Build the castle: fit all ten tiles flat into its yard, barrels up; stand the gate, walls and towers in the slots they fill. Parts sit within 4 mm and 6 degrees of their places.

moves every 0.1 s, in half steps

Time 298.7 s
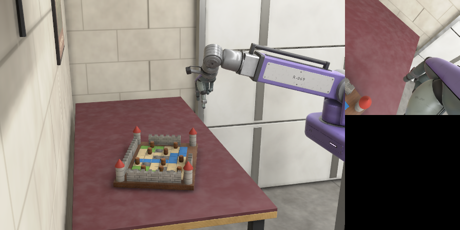C518 R533617642500600500484500599050t515500622i515594621m506536587r492532578l482533570e565573617

done
